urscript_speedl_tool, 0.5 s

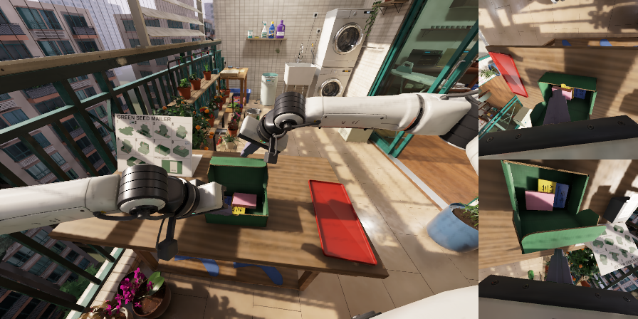R 19 329 458, -33 79 52, -91 -42 7, 0. L -34 392 266, 41 81 41, -90 42 7, 0. Base. Head -18 38. Camera 1363, 0 62 79, 100 0 0

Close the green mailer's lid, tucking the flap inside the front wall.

speedl(in_tool([0.094, -0.014, -0.017, 0.00, 0.05, -0.01]), a=5) # right
rq_move(255) # right
speedl(in_tool([0.000, 0.000, 0.000, 0.00, 0.00, 0.00]), a=5) # left
rq_move(254) # left
set_base([0.000, 0.000, 0.000])
set_head([0.00, 0.00])
